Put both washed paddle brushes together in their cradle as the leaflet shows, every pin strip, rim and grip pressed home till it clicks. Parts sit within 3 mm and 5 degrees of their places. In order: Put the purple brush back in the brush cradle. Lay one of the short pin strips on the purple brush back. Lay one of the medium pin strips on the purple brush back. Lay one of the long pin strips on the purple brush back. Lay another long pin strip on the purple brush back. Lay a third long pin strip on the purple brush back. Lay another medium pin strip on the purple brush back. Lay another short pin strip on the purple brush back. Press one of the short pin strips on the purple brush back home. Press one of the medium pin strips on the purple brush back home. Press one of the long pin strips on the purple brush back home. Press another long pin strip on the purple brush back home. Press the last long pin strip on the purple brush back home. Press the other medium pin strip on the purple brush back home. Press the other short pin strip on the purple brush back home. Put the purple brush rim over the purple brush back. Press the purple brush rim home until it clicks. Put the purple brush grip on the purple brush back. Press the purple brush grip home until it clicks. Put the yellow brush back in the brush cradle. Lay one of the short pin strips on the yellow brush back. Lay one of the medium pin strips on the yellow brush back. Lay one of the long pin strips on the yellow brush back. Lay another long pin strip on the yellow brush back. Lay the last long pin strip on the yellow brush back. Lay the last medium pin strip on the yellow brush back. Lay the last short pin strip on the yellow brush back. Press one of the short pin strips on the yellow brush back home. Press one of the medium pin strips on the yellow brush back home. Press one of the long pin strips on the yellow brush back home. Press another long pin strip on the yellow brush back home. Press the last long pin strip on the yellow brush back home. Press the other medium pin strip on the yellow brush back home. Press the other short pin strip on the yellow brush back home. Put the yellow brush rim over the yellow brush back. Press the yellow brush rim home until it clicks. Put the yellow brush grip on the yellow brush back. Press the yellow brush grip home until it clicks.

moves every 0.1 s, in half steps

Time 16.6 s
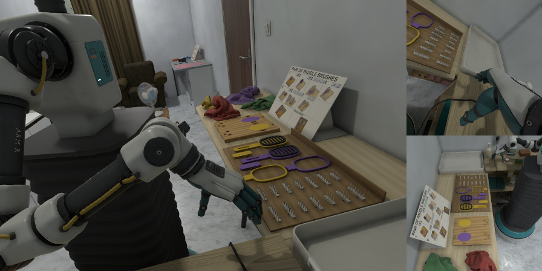C525 R503593343500600500599500490096t515488623i521606624m504606625r487607622l472604602e410567311

R500498503
hold
Ri501500500r500489501l500498501
Ri502500500m501500500r500458494l502476507
Ri502500500m502500500r502437467l506446496
Rm502500500r503449447l507439468
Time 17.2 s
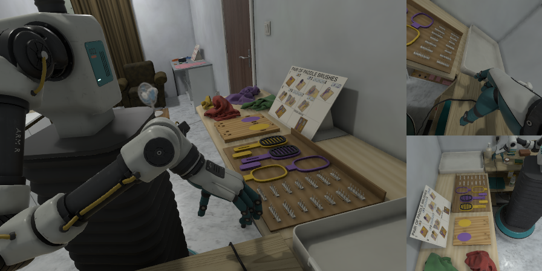C525 R503593343500600500599500490096t515488623i523605624m505606625r488563614l474577609e410567311

Rr502477457l505461455
Rl501489465
Rr500500496l500500486
Rr500500498l500502495
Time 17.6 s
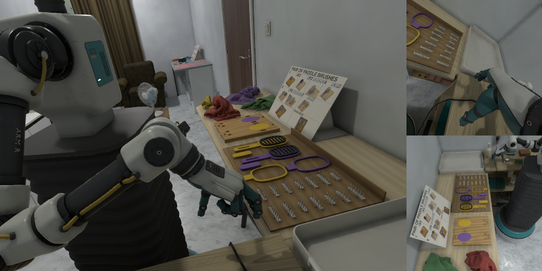C525 R503593343500600500599500490096t515488623i523606624m506606625r490540571l478538564e410567311

Rr500500498l500501497 B500502502
Rr500500498 B501509506
Rr500500498l501500498 B503518511
Rr500500498 B504528516
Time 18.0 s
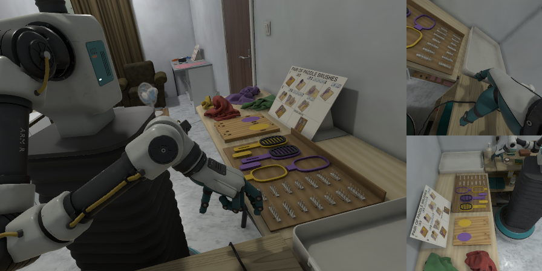C525 R504593345500600501600500491096t515488623i523606624m506606625r490540569l478539561e412567315

B504536522
Rr500501499 B505544528
B506551532
B506557535
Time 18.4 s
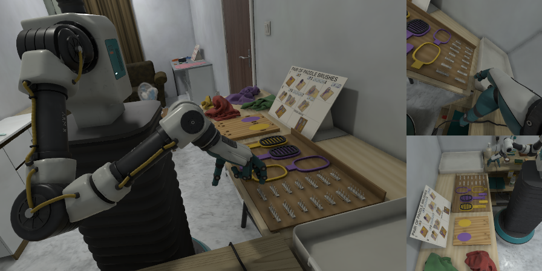C525 R513593373500600500600500499096t515488623i523606624m506606625r490540567l479539559e424567334

B506562538
B507567541
B507568542
B507570544
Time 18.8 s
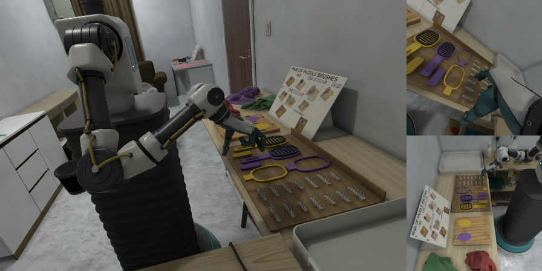C525 R521593413500600500599500511096t515488623i523606624m506606625r490540567l479539559e437567363

B507570544
B507571544
B506566541
B506563539
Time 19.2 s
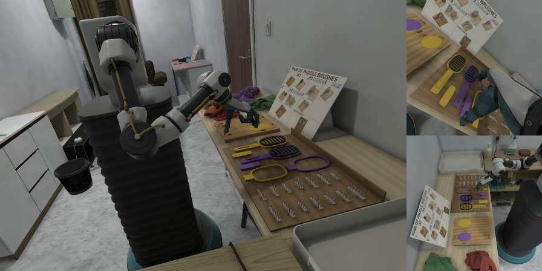C525 R525593457500600500597500524096t515488623i523606624m506606625r490540567l479539559e448567395

B506558536
B506553533
B505547529
B505539524
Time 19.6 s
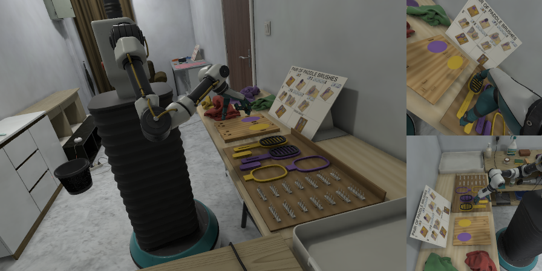C525 R525593487500600500595500532096t515488623i523606624m506606625r490540567l479539559e454566421

B504531519
B502521514
B501512508
hold
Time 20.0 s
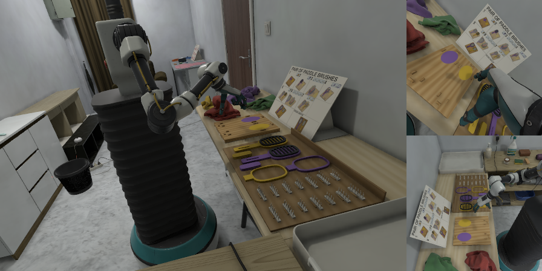C525 R523593505500600500593500537096t515488623i523606624m506606625r490540567l479539559e456566433

hold
hold
hold
hold
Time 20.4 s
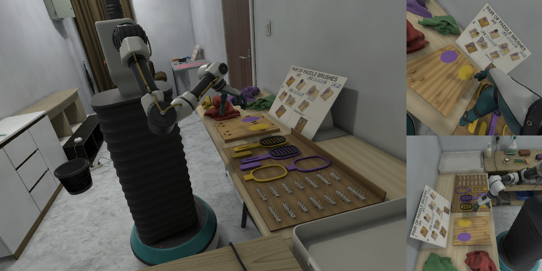C525 R523593504500600500593500537096t515488623i523606624m506606625r490540567l479539559e455567433

hold
hold
hold
hold
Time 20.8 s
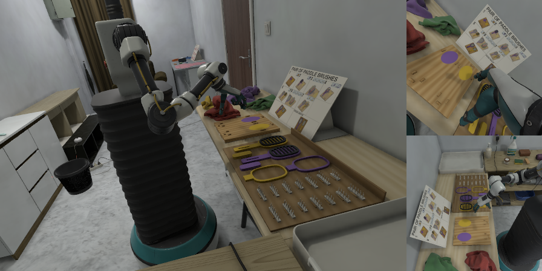C525 R523593504500600500593500537096t515488623i523606624m506606625r490540567l479539559e455567433

hold
R498498506
R497496510504500501500
R497496515509500501500
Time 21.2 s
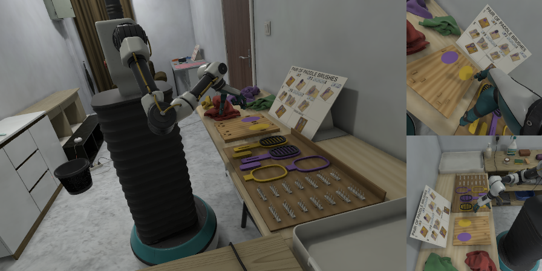C525 R523593505500600500593500537096t515488623i523606624m506606625r490540567l479539559e455567434

R496498517512502501500
R495498521515502503500
R493494527519502504500
R492494531524502505500
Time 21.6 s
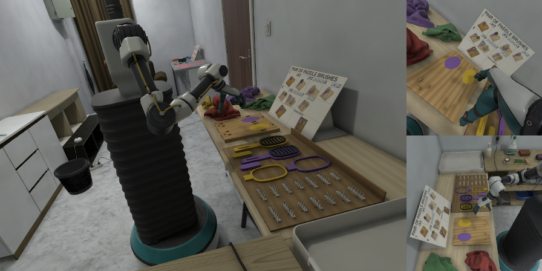C525 R522593509498599512593498536096t515488623i523606624m506606625r490540567l479539559e454567433

R490492535527504507500
R491488537531506508500
R491484540534506507500
R493482541537508509500
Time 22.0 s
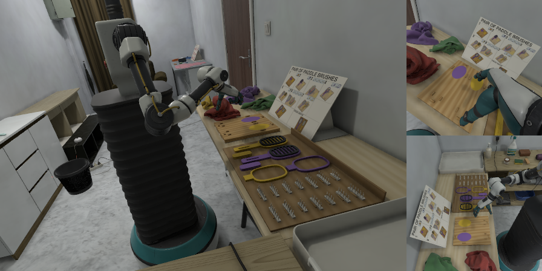C525 R520591516494595530594496533096t515488623i523606624m506606625r490540567l479539559e452568433

R493476541542510513500
R494472540547512514500
R495466538550514516500
R500460534552518517500
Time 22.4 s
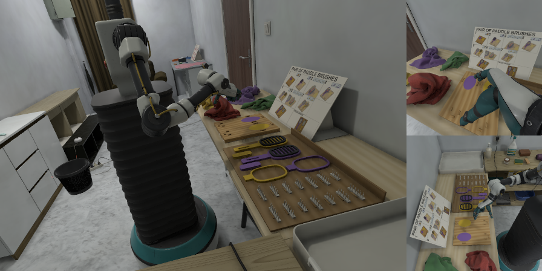C525 R518585526489578562597496523096t515488623i523606624m506606625r490540567l479539559e449569433

R506456529555520519500
R512452521558522522500
R518448513561526524500
R524446500565530526500
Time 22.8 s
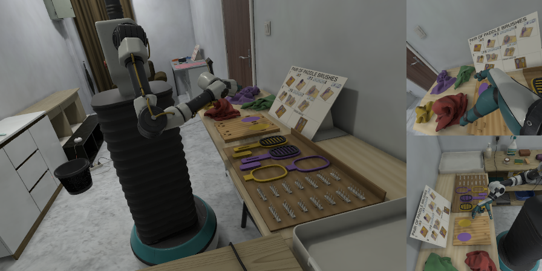C525 R521574532491545589600506507096t515488623i523606624m506606625r490540567l479539559e446569433

R536442487568532529500
R548440470570534530500
R560440454572538529500
R568446435574542530500
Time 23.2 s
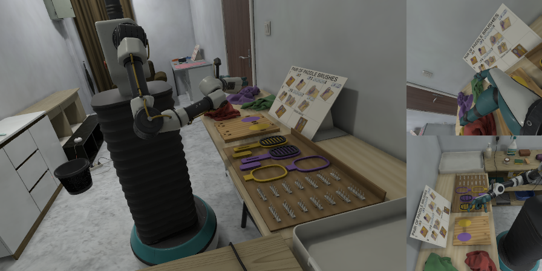C525 R531560526510498599596527491096t515488623i523606624m506606625r490540567l479539559e443569432

R576458414577546533500
R579472395576550534500
R578494376575554536500
R574514361575558536500
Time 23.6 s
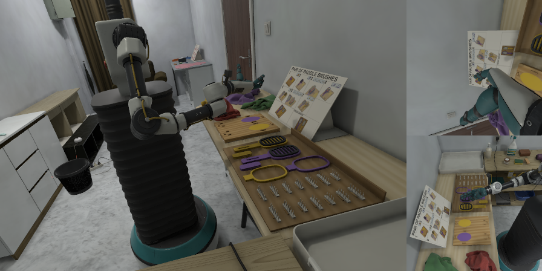C525 R549553503547456576580557483096t515488623i523606624m506606625r490540567l479539559e440569432

R566538348575562536500
R556556338572566536500
R545562346566562532500
R541556362558554529500
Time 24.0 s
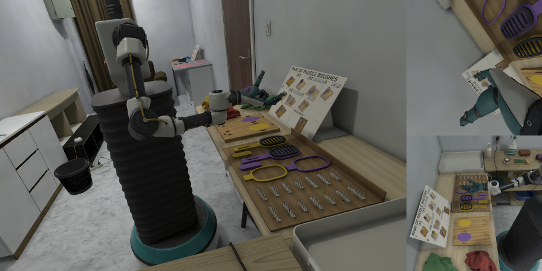C525 R562563469582447522556582489096t515488623i523606624m506606625r490540567l479539559e439570432

R543546381553548525500
R541540397547544524500
R534542407544540524500
R528548415543538526500
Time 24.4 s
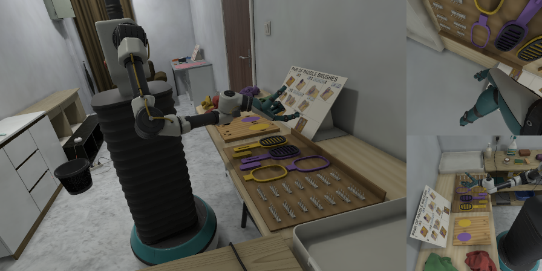C525 R571574444590463478539592504096t515488623i523606624m506606625r490540567l479539559e445569432

R521554422544538528500
R512556430544538528500
R504558442542536530500
R498560454542532530500
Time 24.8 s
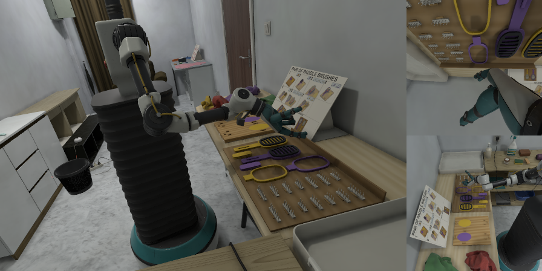C525 R574588427585493447524594525096t515488623i523606624m506606625r490540567l479539559e453567433

R493560465541530532500
R487558474541528532500
R483554486541526532500
R478550497540524533500
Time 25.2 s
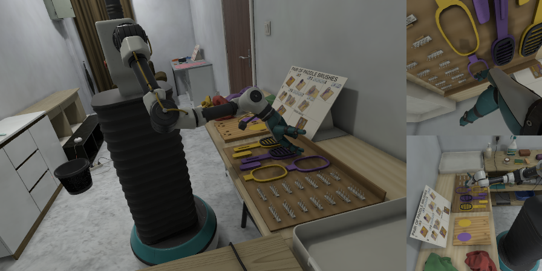C525 R571602421570528435511587549096t515488623i523606624m506606625r490540567l479539559e459565432

R477544505539522532500
R475536514539518532500
R474530523537516531500
R475522529537514531500
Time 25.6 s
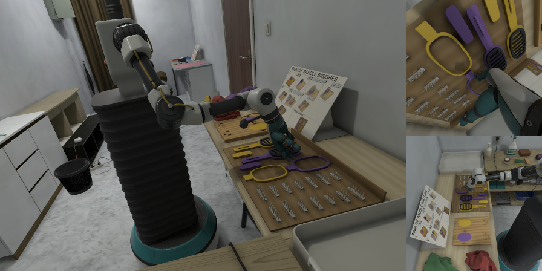C525 R565612423551559438500572569096t515488623i523606624m506606625r490540567l479539559e465562432

R474516533536512528500
R475508536535508527500
R472504539533506526500
R477496540531506525500
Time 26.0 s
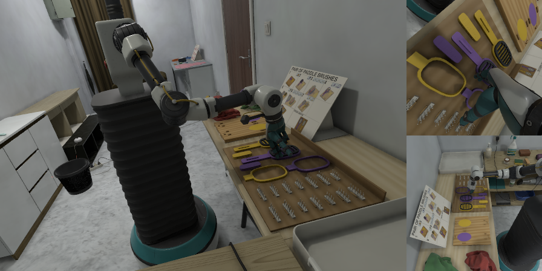C525 R559616431534581453493552585096t515488623i523606624m506606625r490540567l479539559e469559432

R477492540531504525500
R479488539531502522500
R478484538528502520500
R480480535526500518500
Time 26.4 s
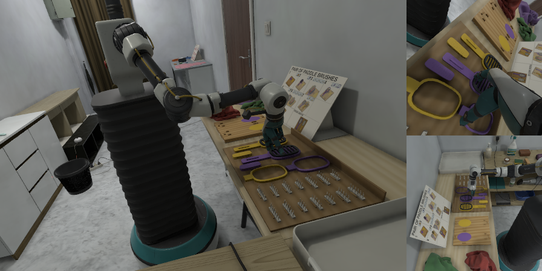C525 R554615440519594471488532594096t515488623i523606624m506606625r490540567l479539559e473556431

R481478533523498516500
R485478531521498515500
R486478530520498514500
R487478525518498513500
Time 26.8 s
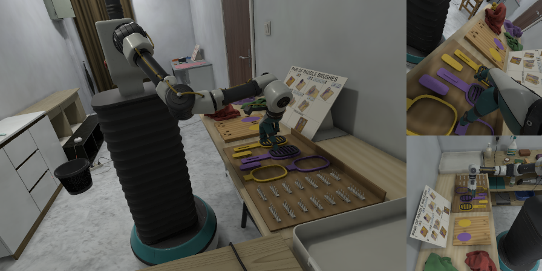C525 R551611446508599486484515598096t515488623i523606624m506606625r490540567l479539559e475554431

R489478522516498509500
R489480519514498508500
R491482516513498506500
R494484513508500506500
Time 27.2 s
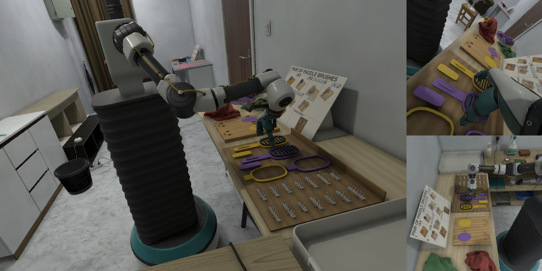C525 R549608451502600497482504598096t515488623i523606624m506606625r490540567l479539559e477553431

R493488510507500505500
R494490508505498503500
hold
hold
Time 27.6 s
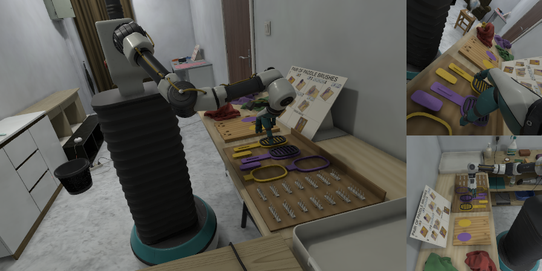C525 R548606452500600500481500598096t515488623i523606624m506606625r490540567l479539559e478552431

hold
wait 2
R496494502
hold
R496494502
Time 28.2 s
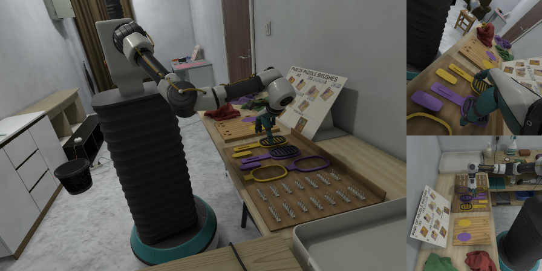C525 R548606452500600500481500598096t515488623i523606624m506606625r490540567l479539559e477552431

hold
hold
R496508502t500502501i500497501m500498500
R493520503500502500500t500512501i500485501m500488500
R493538503t500511501
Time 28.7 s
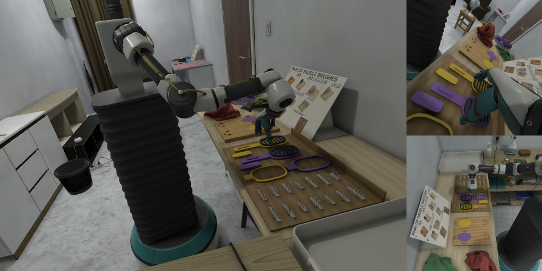C525 R548607452500600500481500598096t515489623i523604625m506605625r490540567l479539559e477553431

R497550500t500513501i501489500m500488500
R499550502t500512500i501490500m500488500
R499538502t500512500i500488500m500488500
R498522503t500511500i500489500m500488500
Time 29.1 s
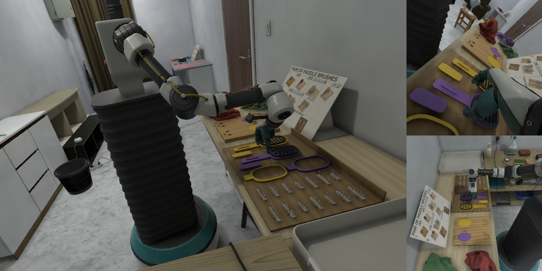C525 R547618452499600500482500598061t515508625i524583626m506586625r490540567l479539559e478556436

R497512500t500503500i500499500m500498500r500500499
Rt501516498i499494499m500493498r500500497l500500498
Rt500503500i500497500m500496500r500500499l500499500
Rt500502500i500497500l500500501
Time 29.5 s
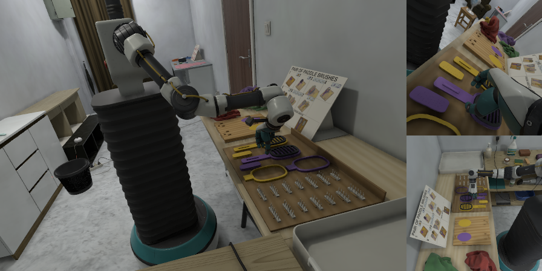C525 R547620452500600500482500598041t516520624i523576625m506578624r490540565l479539558e478557437

Rt500510498i500493499m500494499r500500499l501500500
Rt500499500i500501500m500499500r500500501l500500501
R498500503i500502500
R499508504
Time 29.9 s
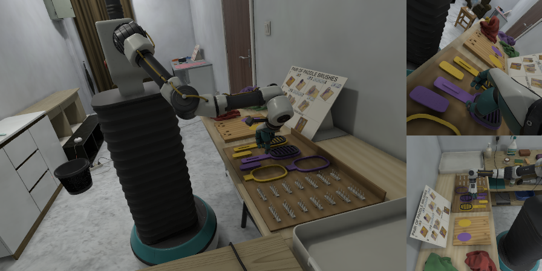C525 R547620452500600500482500598040t515520624i524575625m506575625r490540566l479539560e478557437

R502514504
R502516504
R502516504
R500516503500498497500
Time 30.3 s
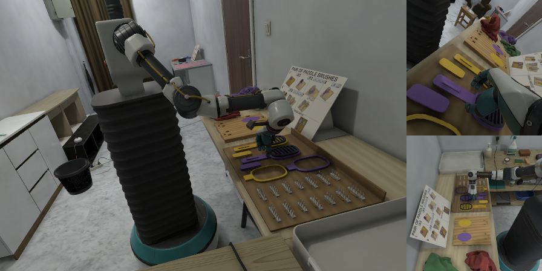C525 R548624453500600500482500598044t515517624i524576625m506576625r490540566l478539560e480558441

R499514502
R496516502500500500500
R498512503
R499504502
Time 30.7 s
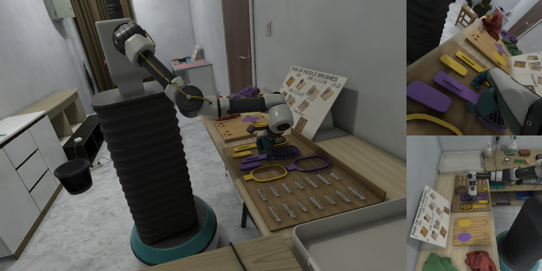C525 R548628453500600500481500598044t516517624i524576625m506576625r490540566l478539560e481558443

Rt499500500
hold
Rt498500500
hold
hold
Ri500499500
Rt497500500m501501500
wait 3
Rt499505500i500495500m500496500
hold
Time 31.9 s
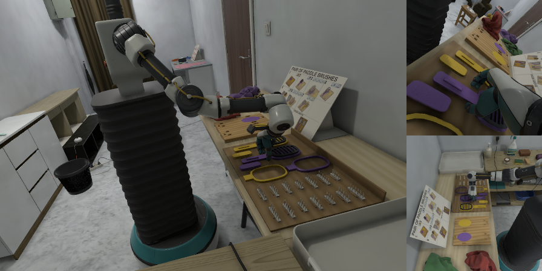C525 R548628453500600500481500598043t515518624i524576625m507576625r490540566l478539560e482558443

Rt500505500i500495500m499495500
Rt500505500i500495500m499495500
Ri500495500m500495500
Rt500505500i500495500m500495500
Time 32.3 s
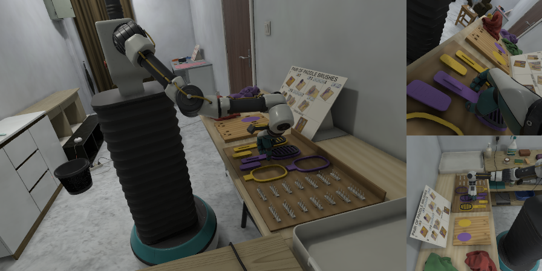C525 R549628453500600500481500598035t515520625i524570625m506570625r490540566l478539560e482558443

Rt500506500i500495500m500495500
R495500504i500495500m500495500
Rt500507499i500495500m500495500
Rt500503499i500495500m500498500
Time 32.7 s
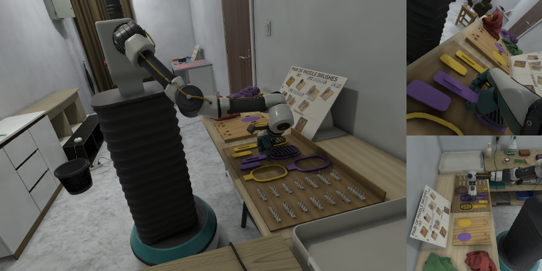C525 R549628453500600500481500598027t515522625i524564626m506564626r490540566l478539560e481558443

Rt501511498i499497499m500497499r500500499l500500499
Rt501520495i499494497m500494497r500500497l501500497
Rt502528492i498491496m499491495
Rt502526493i499490497r500500497l501501497
Ri499489497m499490496r500500497l501501497
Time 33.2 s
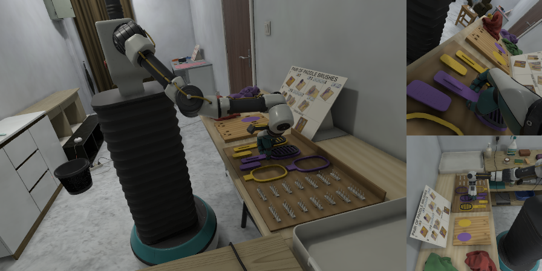C525 R548628453500600500481500598025t515524624i523563625m506564625r490540563l479539557e481558443

Rr500500497
Rr500500497l500500498
Rr500500497l500500498
R496492502
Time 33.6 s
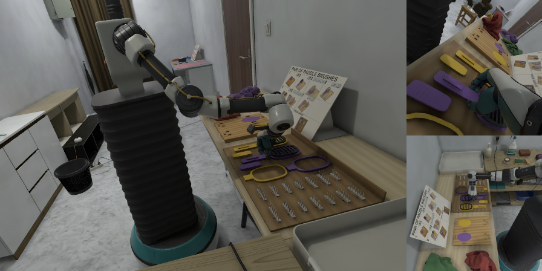C525 R548628453500600500481500598025t515524624i524563625m506564625r490540560l479540554e481558443

R496478502r500501498l500501498
R498458503
R497436508
R493424524r500501498l500501499
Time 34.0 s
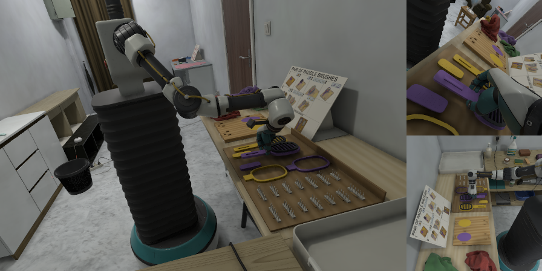C525 R548623453500600500481500598024t515524624i524564625m506564625r490541558l479541552e479557439

R488422555501500498500
R483438586
R479458610500500497500t503524493r499502499
R477478626
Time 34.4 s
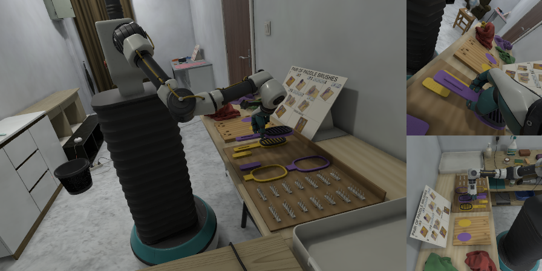C525 R546609466501600500481500598024t515524624i524564625m506564625r490542556l478542551e474559437

R478490629501500498500
R478496629
R478498629502500497500
R479496627
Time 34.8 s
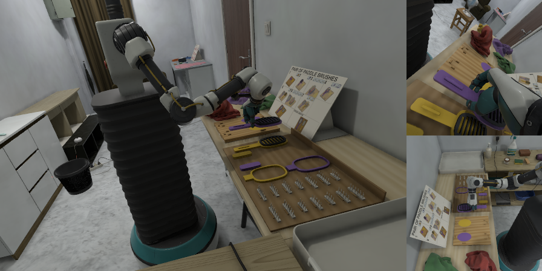C525 R541608495503600500481500598024t515524624i524564625m506564625r490543556l478542551e471570454

R479496627
R478496629500500497500
R478496629
R476500628501500496500
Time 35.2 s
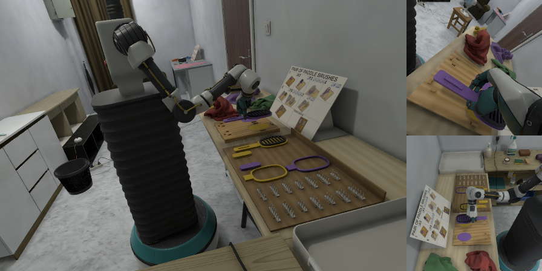C525 R537608522504600501482500598024t515524624i524564625m506564625r490543556l478542551e468577480

R478506621
R478516607
R484526584500500497500
R488534558
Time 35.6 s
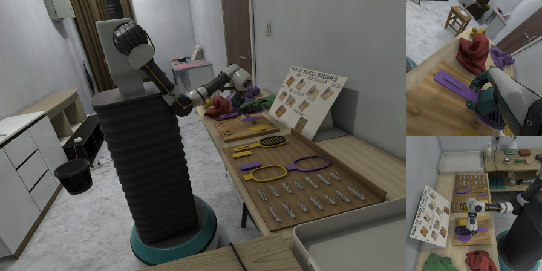C525 R533612544505600501482500598024t515524624i524564625m506564625r490543556l478542551e463576501

R492538531
R495532514
R498522503
R497510500i498488496m500489495
